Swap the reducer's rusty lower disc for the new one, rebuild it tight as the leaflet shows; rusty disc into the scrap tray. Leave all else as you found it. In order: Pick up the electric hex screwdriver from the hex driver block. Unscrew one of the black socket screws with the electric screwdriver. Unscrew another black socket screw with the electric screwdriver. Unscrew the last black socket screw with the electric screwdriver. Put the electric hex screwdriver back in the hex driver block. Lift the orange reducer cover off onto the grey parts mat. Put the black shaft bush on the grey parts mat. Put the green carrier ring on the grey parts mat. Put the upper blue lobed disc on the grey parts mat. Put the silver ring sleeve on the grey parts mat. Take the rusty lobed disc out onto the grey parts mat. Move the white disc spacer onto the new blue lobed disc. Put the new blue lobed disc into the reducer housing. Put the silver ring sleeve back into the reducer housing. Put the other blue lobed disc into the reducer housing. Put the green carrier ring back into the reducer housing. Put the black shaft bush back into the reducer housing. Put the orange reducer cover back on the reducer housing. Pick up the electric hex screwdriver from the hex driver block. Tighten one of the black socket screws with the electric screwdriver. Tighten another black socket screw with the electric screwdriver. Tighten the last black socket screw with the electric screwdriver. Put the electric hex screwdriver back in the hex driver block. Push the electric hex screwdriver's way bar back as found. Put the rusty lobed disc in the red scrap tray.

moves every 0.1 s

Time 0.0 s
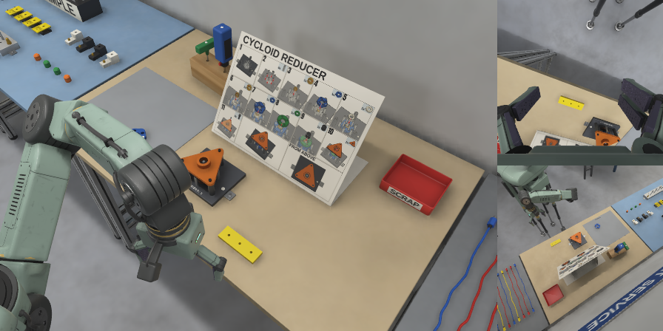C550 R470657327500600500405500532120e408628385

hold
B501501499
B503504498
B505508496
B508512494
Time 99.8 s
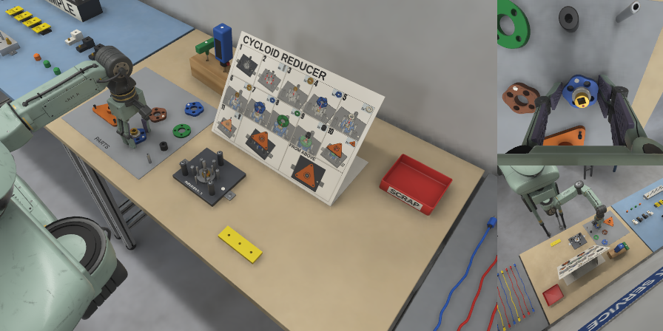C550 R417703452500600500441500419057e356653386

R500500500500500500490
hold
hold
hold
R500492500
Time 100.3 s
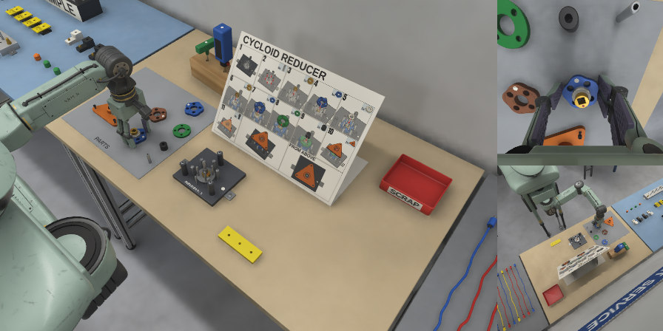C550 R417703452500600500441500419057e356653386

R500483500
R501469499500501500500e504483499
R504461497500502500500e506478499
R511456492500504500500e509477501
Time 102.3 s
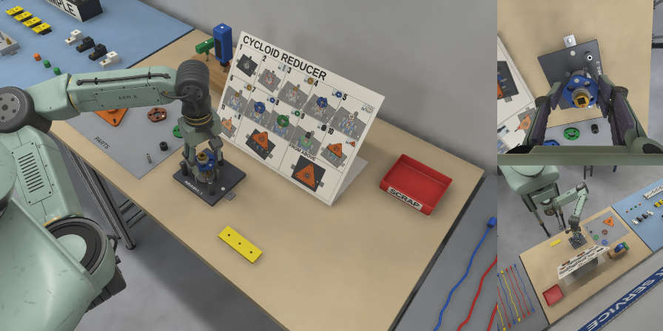C550 R471686411500600500417500445057e382635399

R500511501500501500500
R500505500
hold
hold
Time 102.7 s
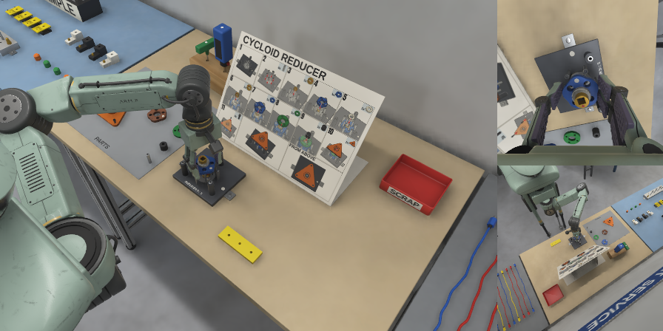C550 R471689411500600500416500445057e381636400

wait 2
R500500501500499500500
hold
R500501500
R500503500
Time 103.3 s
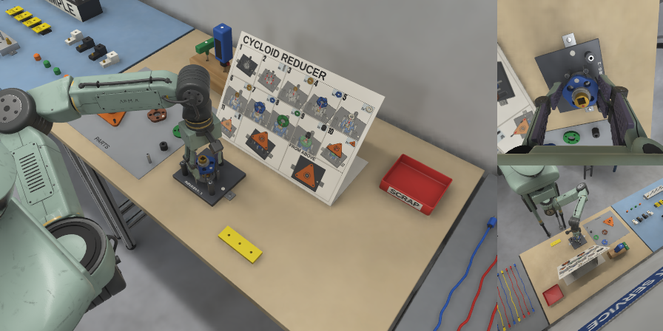C550 R471689411500600500417500445057e381636400

R500508500
R500513500
R500511500
hold
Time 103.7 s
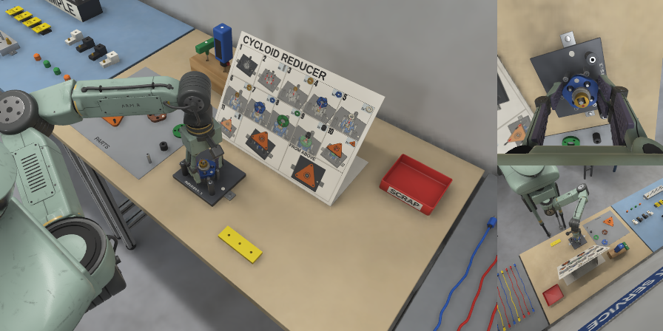C550 R471693412500600500417500445057e381638401

hold
hold
R500505500
R500511500
R500514500
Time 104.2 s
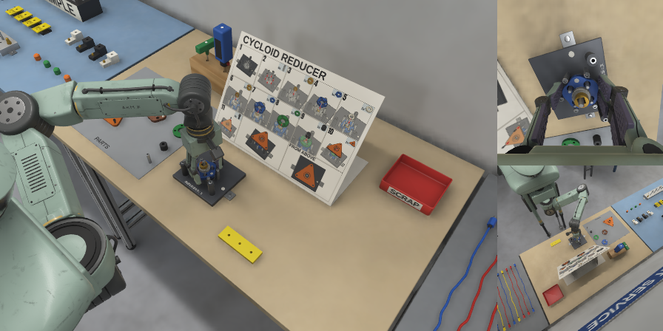C550 R471695411500600500417500445057e381639401

R500512500e500502501
R500508500
hold
hold
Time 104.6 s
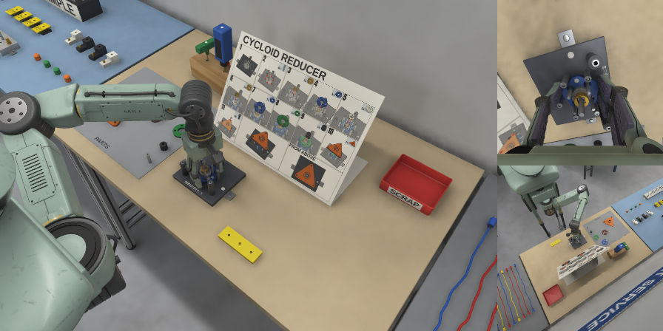C550 R471699412500600500417500445057e381640401

R500501500500500500510
R500501500500500500509
hold
hold
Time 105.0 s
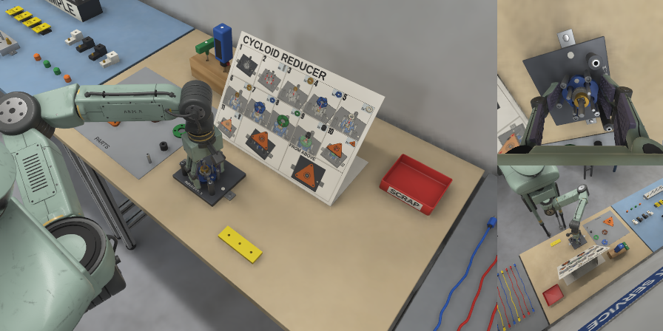C550 R471699412500600500417500445066e381640402

hold
hold
R500490500
R500478500
R500466500
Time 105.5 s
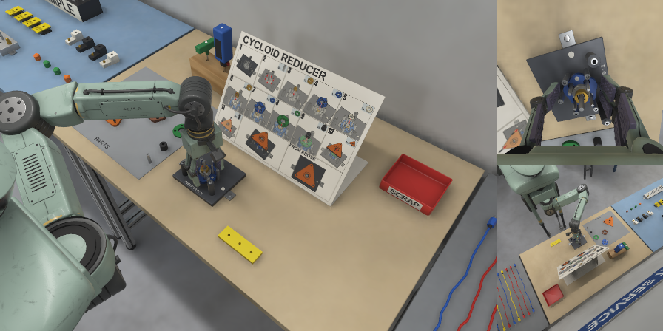C550 R471695412500600500417500445066e381639401

R498460501500500500495
R488465504500504500500e493489490
R475475509500509500479e482498488
R461486514499518500500e472512487
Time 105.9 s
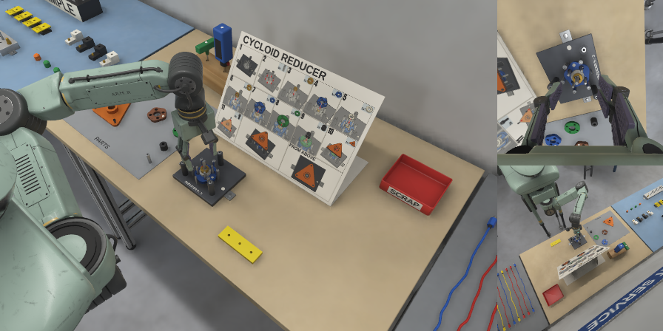C550 R466681413500600501414501450056e378635397

R452493517499527500474e467523487
R448499518500532501500e464519480
R449501517500532501482e466508474
R448505517500533501500e468502470
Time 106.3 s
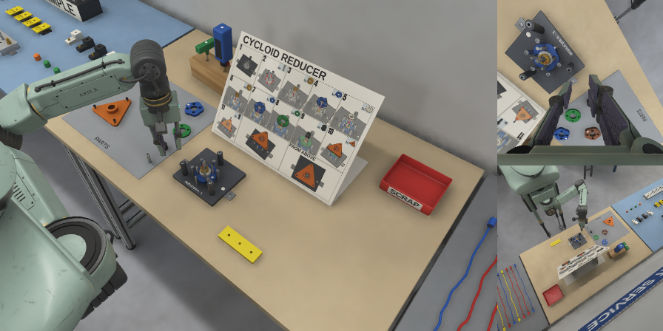C550 R446679420501600500401501488025e364642389

R451511517500531501500e471500469
R461524514500525501500e477504475
R474532509500517501500e483514486
R487529505500509500500e490515494
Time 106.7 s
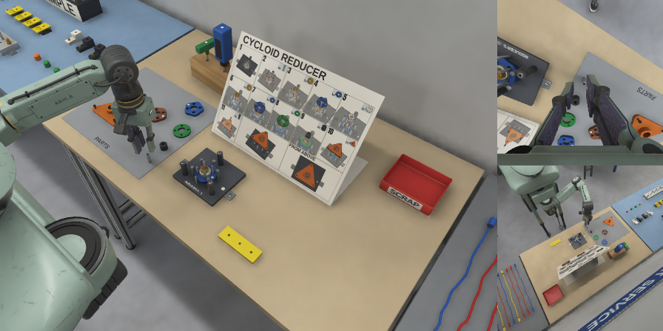C550 R429688426500600499403500524021e354645380

R496519502
R500508500501501500500
hold
hold
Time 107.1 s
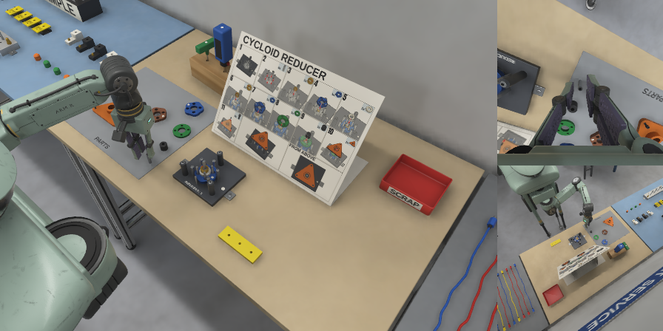C550 R428693426501600500404501528021e353648379

R500500500
R500501500
R500506500
R500511500
R500510500
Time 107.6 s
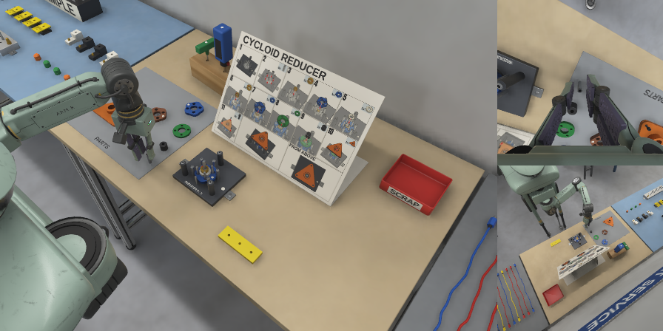C550 R428694426500600500404500527021e352649379

hold
R500501500
R500500500500500500479
hold
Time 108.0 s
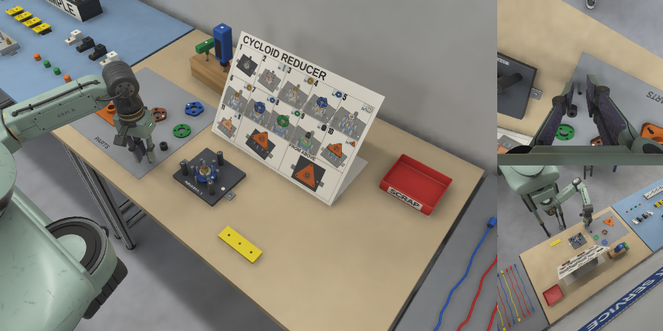C550 R428696426500600500404500527019e352650379

hold
hold
hold
hold
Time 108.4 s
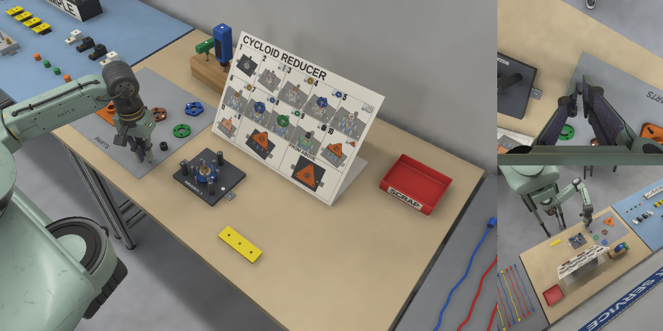C550 R428696426500600500404500527008e352649379

hold
hold
hold
hold
R500492500
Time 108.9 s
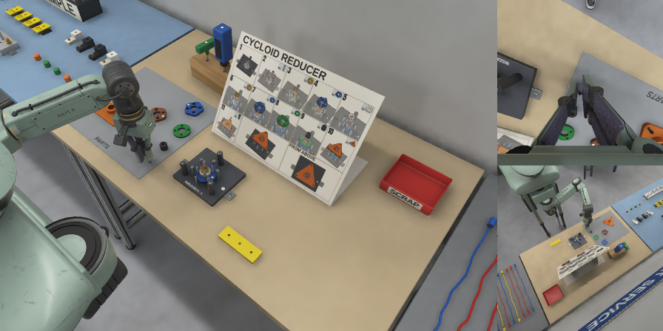C550 R428696426500600500404500527007e352649379

R501482500
R504467498
R509457494e510476502
R521457487e516470505
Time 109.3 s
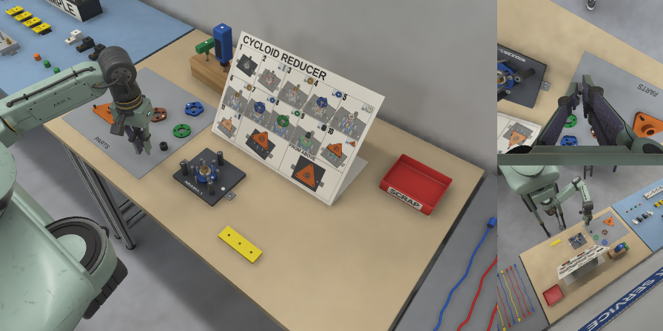C550 R430684425501600500404501527007e354644380

R533465480e520471509
R543480474e524477514
R548491471e526484518
R549501470e528499527
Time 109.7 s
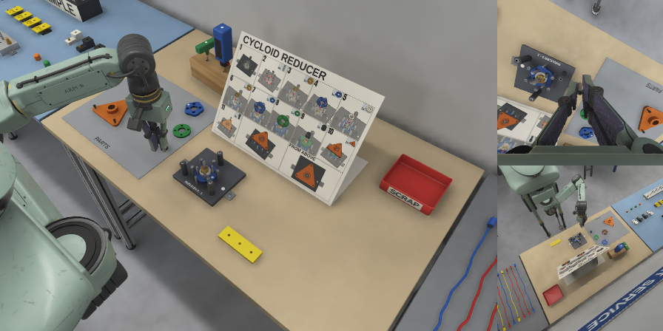C550 R446674415500600501404500527007e364633385

R547508472e529504529
R537519477e523504522
R527527483e517503515
R514524491
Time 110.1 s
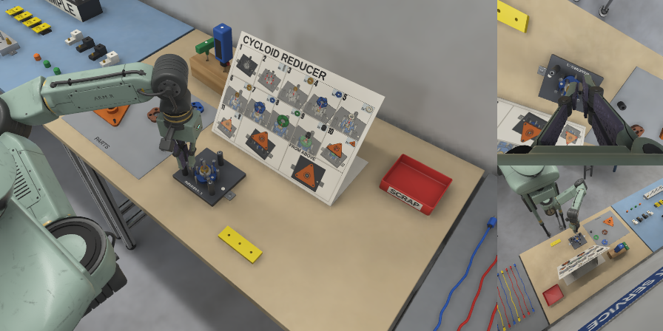C550 R461679406500600500404499527007e374634394

R505515497
R500506500
hold
hold
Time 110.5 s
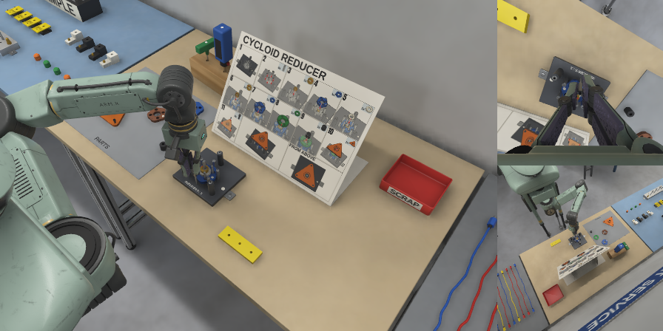C550 R463685405500600500404500527007e374636395

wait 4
R500501500
R500502500
R500506500
R500508500
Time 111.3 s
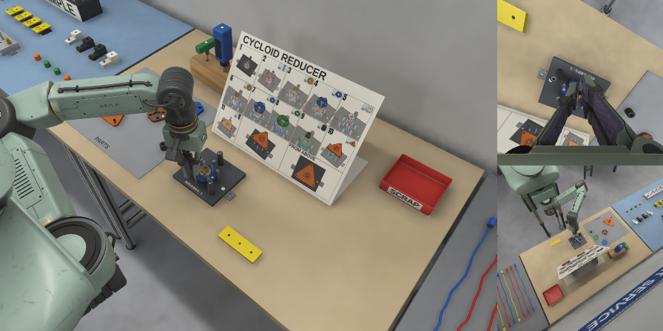C550 R463686405500600500404500527007e374636395

R500506500
hold
hold
R500507500
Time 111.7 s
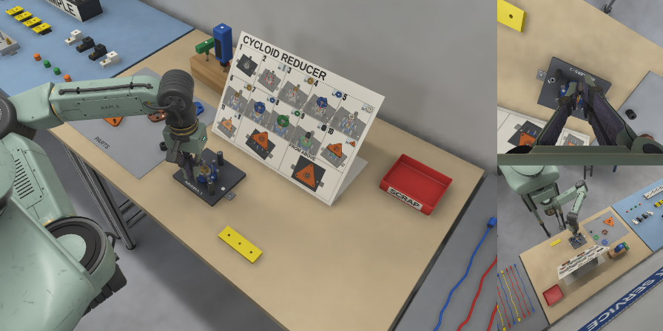C550 R463687405500600500404500527007e374637395

R500514500
R500517500
R500515500
R500510500
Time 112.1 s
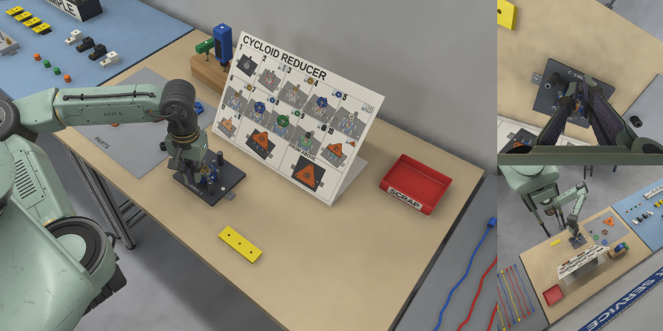C550 R463693405500600500404500527007e373640396

hold
R500500500
hold
R500500500500499500510
R500500500500499500508
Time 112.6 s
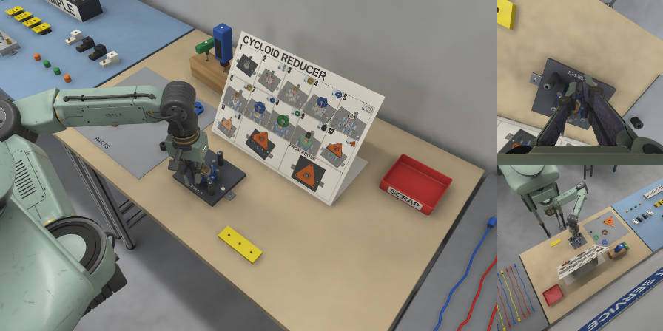C550 R463694405500600500404500527008e373640397

hold
hold
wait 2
R500494500
R500487500e500491496
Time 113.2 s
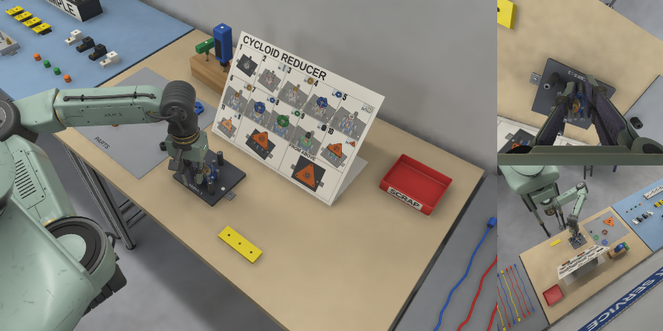C550 R463694405500600500404500527015e373640396

R500477500
R500470502500500500503
R498471513501501500500
R497478527502503500511
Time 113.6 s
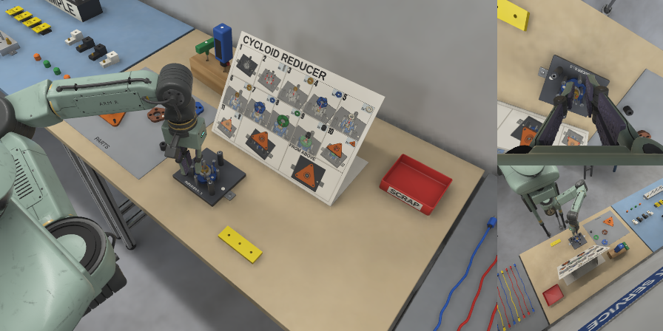C550 R463683407501600501404500527018e374636395

R495487542504505499500
R494494551507508498517e499507503
R494498556509510497500e496510502
R494499557511512496519e496513503
